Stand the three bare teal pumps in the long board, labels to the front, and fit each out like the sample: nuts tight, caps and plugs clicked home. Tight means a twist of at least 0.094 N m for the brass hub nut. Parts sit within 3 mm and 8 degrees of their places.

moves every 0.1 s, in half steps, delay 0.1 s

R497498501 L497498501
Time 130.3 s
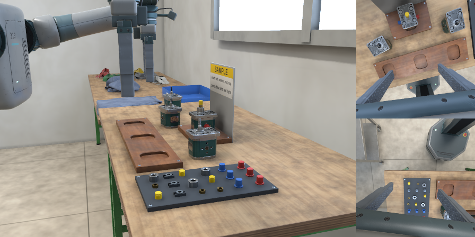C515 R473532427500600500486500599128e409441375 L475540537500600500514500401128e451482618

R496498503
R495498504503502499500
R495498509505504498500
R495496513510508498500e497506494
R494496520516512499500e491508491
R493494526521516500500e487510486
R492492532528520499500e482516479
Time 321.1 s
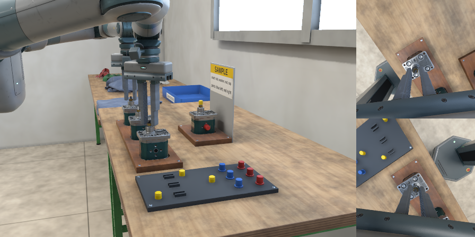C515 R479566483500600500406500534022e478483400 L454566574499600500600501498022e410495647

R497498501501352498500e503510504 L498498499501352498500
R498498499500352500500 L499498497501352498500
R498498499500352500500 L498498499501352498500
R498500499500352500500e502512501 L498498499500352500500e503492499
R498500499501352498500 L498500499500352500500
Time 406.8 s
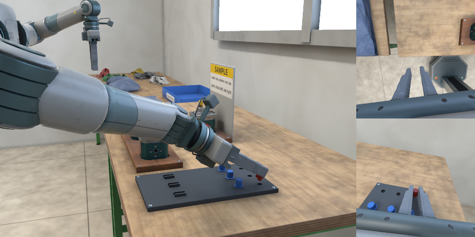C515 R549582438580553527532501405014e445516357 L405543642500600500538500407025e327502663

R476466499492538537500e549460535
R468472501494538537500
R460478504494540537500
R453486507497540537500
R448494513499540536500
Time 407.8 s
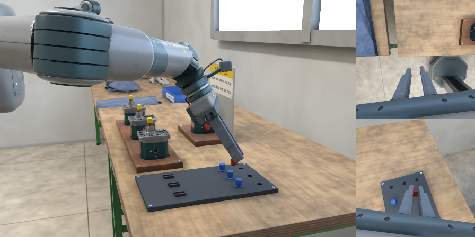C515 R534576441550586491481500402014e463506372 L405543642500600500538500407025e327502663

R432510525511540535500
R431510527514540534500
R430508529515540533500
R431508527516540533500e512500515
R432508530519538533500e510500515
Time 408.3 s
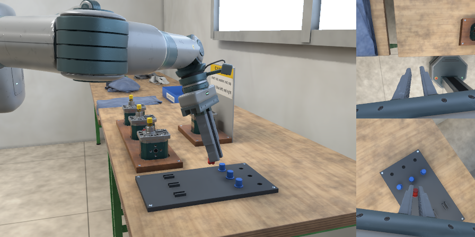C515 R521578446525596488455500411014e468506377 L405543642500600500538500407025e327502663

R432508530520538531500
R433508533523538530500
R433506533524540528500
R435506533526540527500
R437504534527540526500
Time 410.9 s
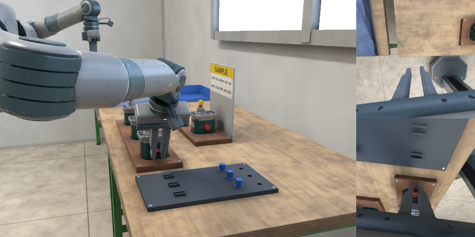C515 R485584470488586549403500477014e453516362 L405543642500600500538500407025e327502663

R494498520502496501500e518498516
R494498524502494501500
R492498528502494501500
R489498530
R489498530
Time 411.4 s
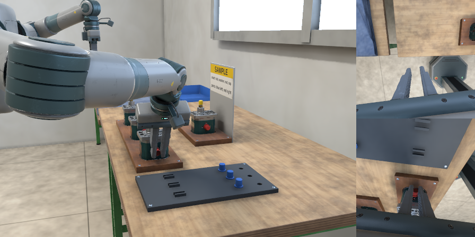C515 R485584472487587548403499475014e455516365 L405543641500600501538501407025e327502663

R489498530
R490498524
R490498524
R491500522
R493500512
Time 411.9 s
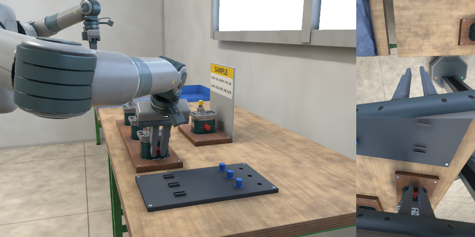C515 R484584473486587547404499474014e457516366 L405543641500600501538501407025e327502663

R496500503
R497500496
R498500495
R498498495
hold
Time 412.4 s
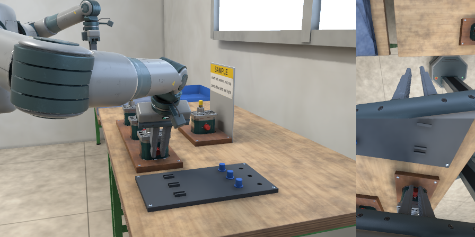C515 R485584473486587548404499473014e456516365 L405543642500600500538500407025e326502663

hold
hold
R497498496501500498514
hold
hold
R499498497
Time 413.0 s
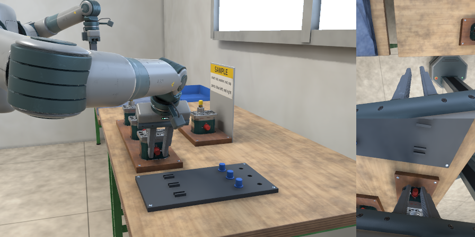C515 R484584473486586548404500473028e455516365 L405543642500600500538500407025e327502663

R501488494497500501500 L498498499500496500500
R502470483494502499500 L498498499500488500500
R506446463488504496500 L498498499500478500500
R509426437482506495500 L498498499500468500500
R511416411478508495500 L498498499500460500500
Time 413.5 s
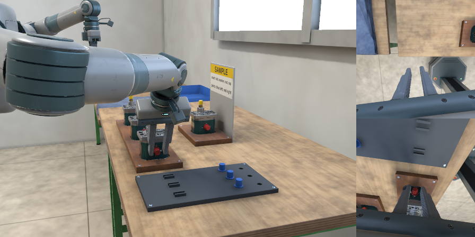C515 R485581470487588546403500474028e454514364 L405543642500600500542500409025e327502663

R511414388474508493500 L498498499500454500500
R512418375472508492500 L498498499500452500500
R513418369472508494500e452458463 L499498497500450500500e504498502
R512420366472508494500e454462467 L499498497500450500500
R512420366472510494500e455466470 L498498499500448500500
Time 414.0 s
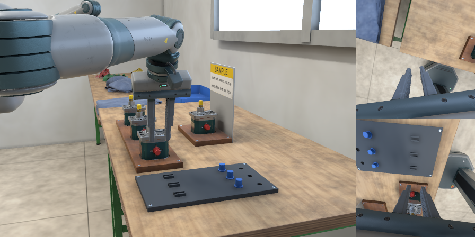C515 R488565450494595532402500480028e446506357 L405543642500600500567500426025e327502663

R510420365471510496500 L498498499500448500500
R512420366471510496500 L498498499500448500500
R510422370472508497500 L498498499501450498500
R511426377472508497500 L498500499501450498500
R508444395477506497500 L498500499500450500500
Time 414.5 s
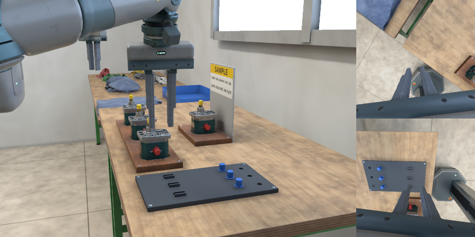C515 R490549424499599514401501486028e438501351 L405543642500600500589500454025e327502663

R505470421479506498500 L496498498500450500500
R504492450485504499500 L498498499500450500500
L498498499500452500500
R499502488 L498500499500458500500
L498498499500468500500
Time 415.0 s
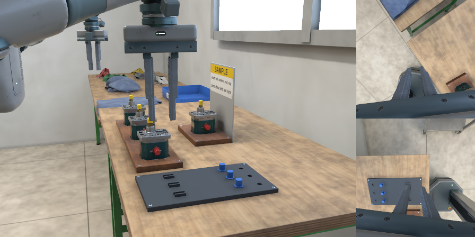C515 R492543409500600502401500489028e435500349 L405543642500600500599500486025e327502663

L498498499500478500500
hold
hold
hold
hold
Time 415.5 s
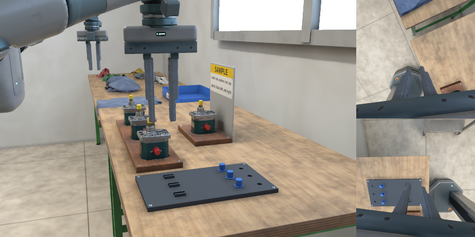C515 R492543409500600501401500490028e435500349 L405543641499600500600501502025e327502663

hold
B499494500
B498483500
B497469500
B496458501
B495448501
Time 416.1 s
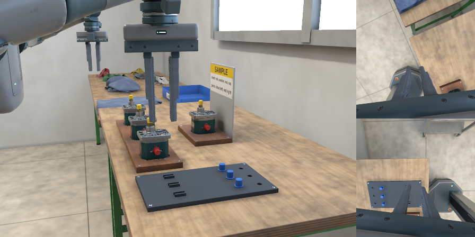C515 R492543404500600500401500489028e436500343 L406544637500600500600500502025e328502657

B494441501
B494436500
B494434501
L497500501 B494434501
B494437501
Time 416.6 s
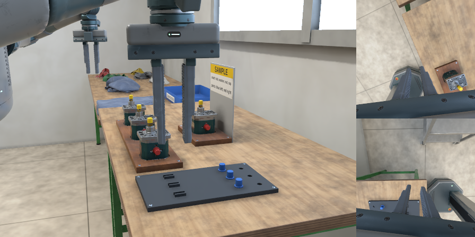C515 R498543372500600501401500489028e442500313 L411543605499600500600501502025e333502626

B494443500
B495451500
B496460500
R496496507 B497471500
B498484500
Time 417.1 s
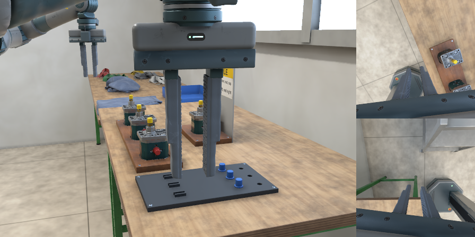C515 R504544343500600501401500489028e447500285 L416543576499600501600501502025e338502598

hold
hold
hold
hold
hold
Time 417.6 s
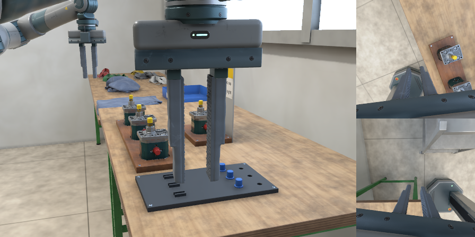C515 R504543341500600501401500489028e448500281 L416544574499600500600501502025e338502594

hold
hold
hold
hold
L511502483496494500503
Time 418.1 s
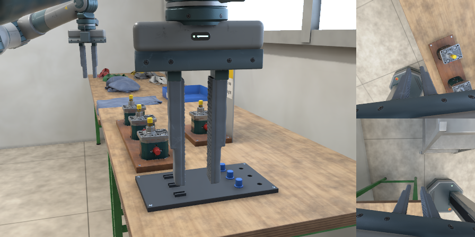C515 R504543340500600501401500489028e448500281 L417543573499600500600501502025e339502594

L529506461491486500500
L555514434485476499500
L574520415481470497500
L587522399478464495500
L594524391476460494500
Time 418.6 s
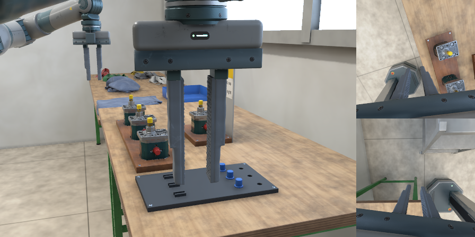C515 R504543340500600501401500489028e448500281 L423545565500600494599501512028e346501595

L598524387475458491500
L599524385473458490500e587496503
L602522384474458489500e586492500
L601522386475458487500
L603522387476458485500
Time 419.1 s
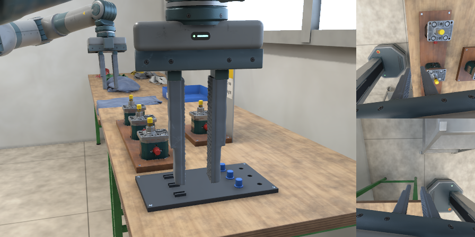C515 R504543340500600501401500489028e448500281 L443550543508597479592501539028e363499597

L604522388476458485500
L604522388477458483500
L605522390478458482500
L605520390479458480500
L605520390480458478500e600520478
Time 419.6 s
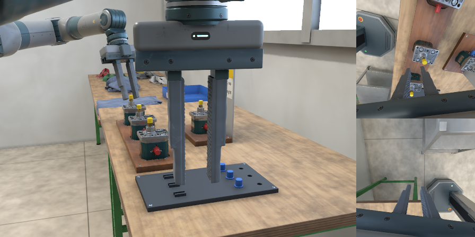C515 R504543340500600501401500489028e448500281 L465556519526592469576500565028e385501594

L605520390481460476500e608522471
L606520393481460476500e613524465
L606520393484458475500
L607520396484458474500
L607518396486458475500
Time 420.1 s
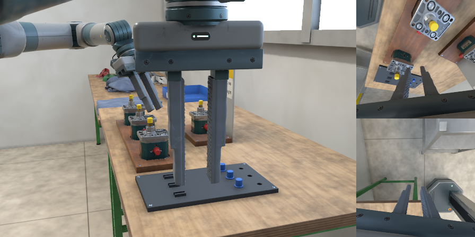C515 R504544340500600501401500489028e447500281 L484560500545584469557500582028e402505589

L607516396487458473500
L606516398490458472500
L605516399491456470500e633576389
L607516400493456471500e629576376
L606516402493456471500e621574365
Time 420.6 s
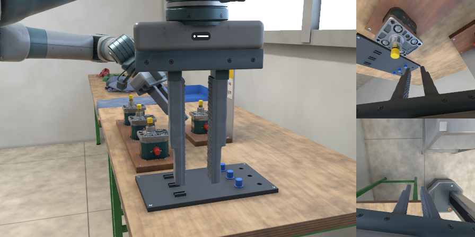C515 R504543340500600501401500489028e447500281 L505564480565573478532500595028e429517573

L601522406495458470500
L592528415498458470500
L571540434499460472500e574560372
L550548452500464475500e572492389
L532550474501470480500e569432408
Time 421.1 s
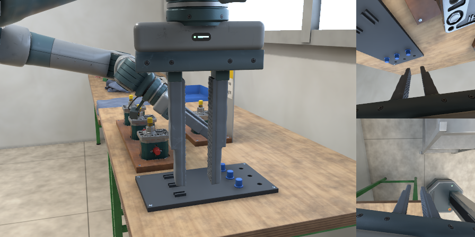C515 R504544340500600501401500489028e447500281 L526571461581558499502500600028e452532542

L518546491502478483500e562406422
L510536503502484488500e544420442
L503522506e525452466
Le512476481
hold
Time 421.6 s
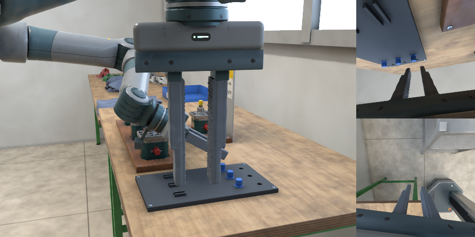C515 R504544340500600501401500489028e447500281 L529579458586550510489499599028e460519532

hold
hold
hold
L498506499e504496493
L499516497e507494488
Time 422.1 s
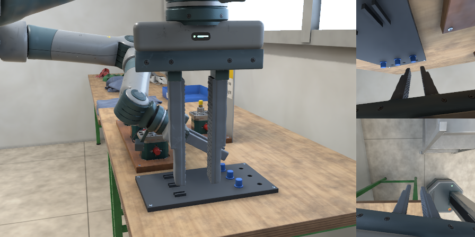C515 R504543340500600501401500489028e447500281 L529579458586550510488499599028e460518531

L497526496e509488482
L497530496e510486481
L496530498e511480479
L497528501e510482481
L497518501e507486486
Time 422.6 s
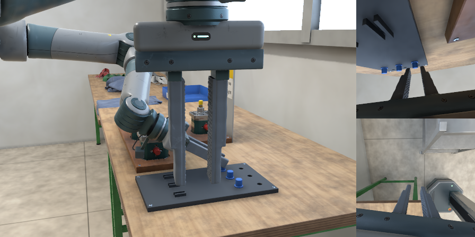C515 R504543340500600501401500489028e447500281 L529585458586550510489499599028e462516528

L497510501e505492491
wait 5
L496498503
hold
hold
L498498504498500499472
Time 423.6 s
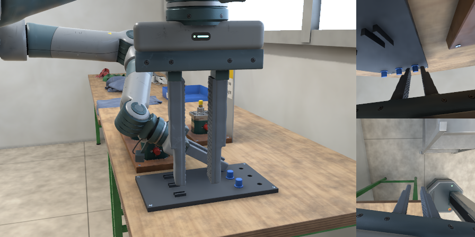C515 R504543340500600501401500489028e448500281 L529587458586550510488499599028e463514526

hold
hold
hold
L497490501500500500500
L497478501
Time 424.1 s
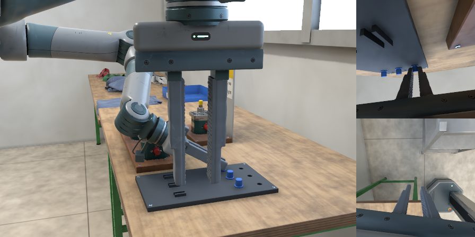C515 R504543340500600501401500489028e448500281 L529587458586550510488500599014e463514527

L496464503500496504500
L495452504499488511500e507462488
L495440506497478519500e509448482
Re502500501 L492430507495470527500e511438474
L488424510492464532500e510434473
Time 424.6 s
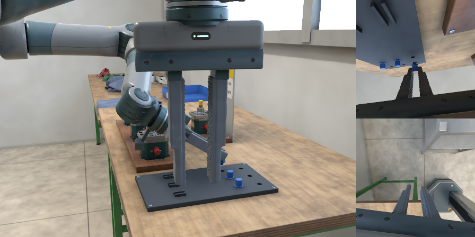C515 R504543340500600501401500489028e448500281 L529579459582555515482500598014e463509526

L482424513489462535500
L472432519487460534500
L462442530485460533500
L452456540485460533500
L443470552483460532500
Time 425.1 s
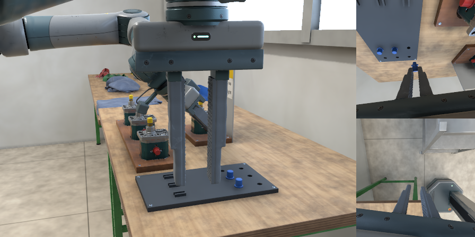C515 R504544340500600501401500489028e447499280 L525566462561573529457501590014e464498523

L435484559481460531500
L430492565480460530500
L425498569478460529500
L423498568476460528500e469506567
L423500568474460527500
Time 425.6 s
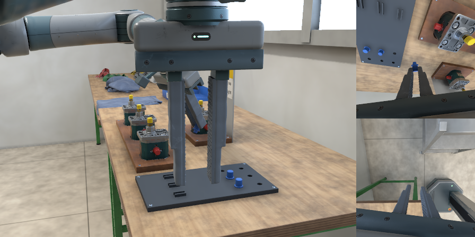C515 R504544340500600501401500489028e447499280 L512564474536588531434501575014e461497532

L423498565474460524500
L424498566472460524500
L425498565471460521500
L425498565469460520500
L426498563469460520500
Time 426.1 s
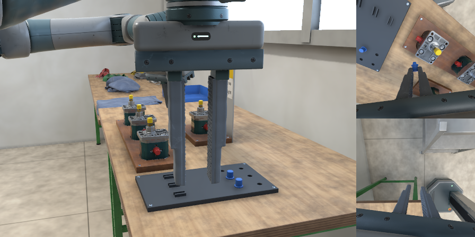C515 R504543340500600501401500489028e448500281 L498564487514597520416501554014e452499548

L426496563468460517500
L427498561467460516500
L430498560466462514500
L433498559465462511500
L438502553466460509500
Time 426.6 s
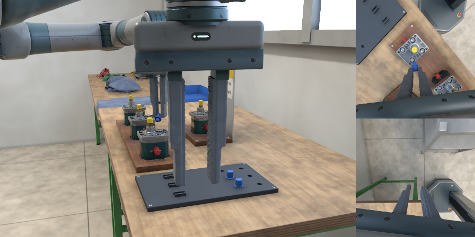C515 R504543340500600501401500489028e448500281 L484564499500600500405500530014e437504566

L445510544464460508500
L456522529465460506500
L467536515464460504500
L480550499463460501500e422548540
L492564485462462498500
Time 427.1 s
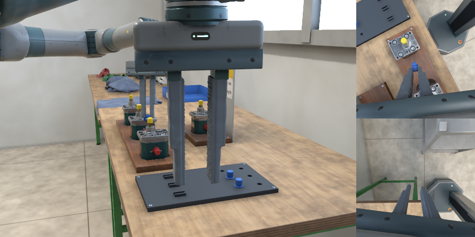C515 R504543340500600501401500489028e447500281 L476567505499597476400500503014e418512581

L502570474463462497500
L507574470466464496500
L510564473472468494500
L507550479478474495500
L503532486485482494500
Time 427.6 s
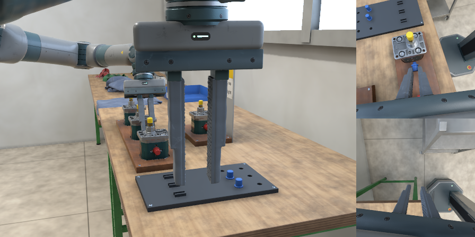C515 R504543340500600501401500489028e447500280 L476581500509589455402500479014e406523586

L500518491
L500506496496496498500
hold
hold
hold
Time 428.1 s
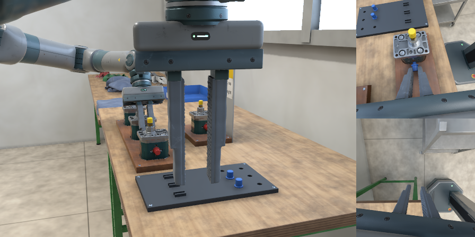C515 R504543340500600501401500489028e447500280 L477584499514587452404500473014e402527586

hold
L500498500
L502500496500502500500
L503500495
L503500490
L501498489
L501498489
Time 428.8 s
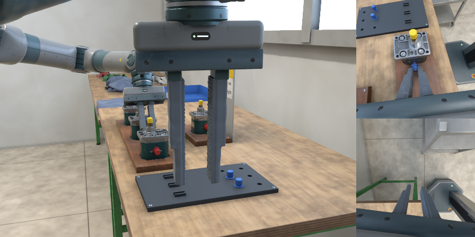C515 R504543340500600501401500489028e447500280 L478584498513587452404500473014e404527586

L503498486
L504498480
L504498475
L506498472
L507498470
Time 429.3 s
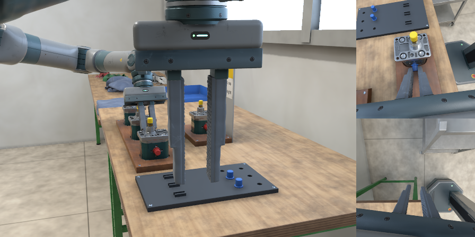C515 R504543341500600501401500489028e447500281 L478584497513587453404500473014e406527585

L507500470
L506500472
hold
L505500473
L506500476
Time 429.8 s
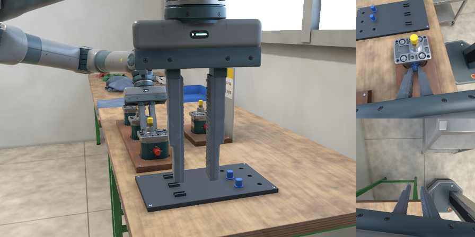C515 R504543341500600501401500489028e448500281 L478584495513588454404500473014e408527584

L503500486
L500500496
L497500501
L498500504
hold
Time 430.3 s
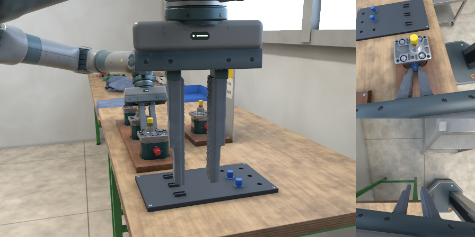C515 R504543340500600501401500489028e447500280 L479584495513587452404500474014e407527584

L497498501
hold
hold
hold
hold
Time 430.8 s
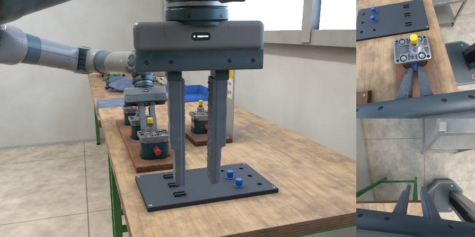C515 R504543340500600501401500489028e447500280 L479584495513587452404500474014e406527585

L497498505
hold
hold
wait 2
L495498504500500500514
hold
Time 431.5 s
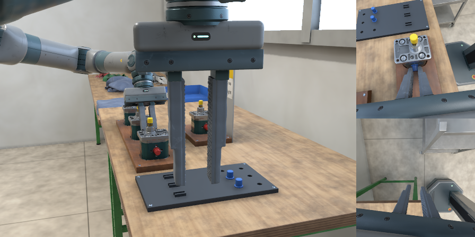C515 R504543340500600501401500489028e447500280 L478584495513587452404500474014e406528585

hold
L497498501
L496492503503504499500
L495480509506508501500
L492464516514516503500
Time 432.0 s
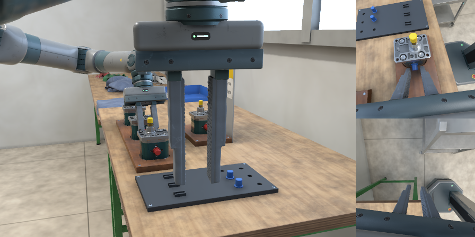C515 R504543340500600501401500489028e447500281 L478584496513587452403500474028e405527585

L490446524522524505500e538452493
L487432529528532506500e549438488
L486422535531536505500
L486420535535538503500
L489424533536538501500
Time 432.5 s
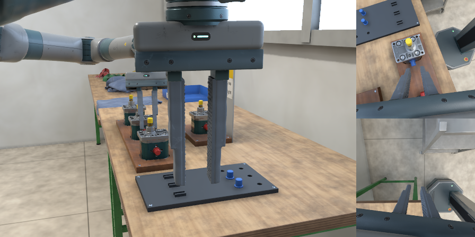C515 R504544340500600501401500489028e447500280 L476573501503594465400500492028e412519584

L497432523534538500500
L505446512535538498500
L517460498536538496500
L527476483535538494500
L537492468533538493500
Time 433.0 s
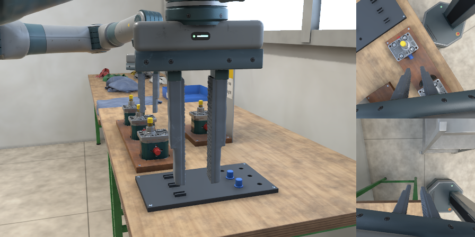C515 R504543340500600501401500489028e447500280 L477561504498599488402500518028e423507578

L547504454534536491500
L552512448533536488500
L556516441533538485500
L559516440531538485500
L559516440532538483500
